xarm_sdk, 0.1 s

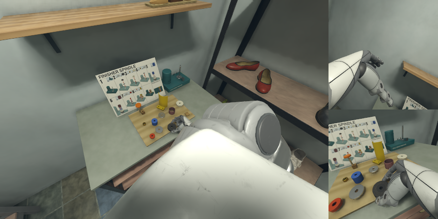R 293 -408 27, 59 39 -71, 56 -83 0, 34, tips 12 13 134, 16 79 135, 7 47 71, -11 44 64. L 505 108 561, 48 -77 -43, -88 -42 -22, 104, tips 9 10 133, 25 -112 135, 6 -113 135, -11 -113 131. Base. Head -53 50. Camera 98 -61 672, 38 -51 -77, -80 -60 0
right.set_servo_cartesian([293.4, -407.8, 27.1, 179.7, -45.0, 34.3])
right.set_gripper_position(280)
right.move_thumb(12.3, 12.5, 134.2)
right.move_index(16.0, 78.9, 135.5)
right.move_middle(6.9, 46.8, 71.5)
right.move_ring(-11.1, 44.2, 63.6)
left.set_servo_cartesian([504.7, 107.7, 561.4, -152.1, -61.2, -89.2])
left.set_gripper_position(850)
left.move_thumb(8.8, 9.9, 133.1)
left.move_index(24.9, -112.5, 134.8)
left.move_middle(6.5, -112.5, 135.3)
left.move_ring(-11.4, -113.3, 131.3)
base.move(0.0, 0.0, 0.0)
head.move(-52.8, 50.4)

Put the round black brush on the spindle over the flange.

right.set_servo_cartesian([294.7, -410.9, 41.3, 179.7, -45.0, 34.3])
right.set_gripper_position(159)
right.move_thumb(13.2, 25.6, 133.1)
right.move_index(17.2, 67.1, 133.5)
right.move_middle(6.9, 47.3, 68.5)
right.move_ring(-11.1, 44.7, 61.6)
left.set_servo_cartesian([504.8, 107.7, 561.4, -152.0, -61.2, -89.3])
base.move(-0.2, 0.0, 0.0)
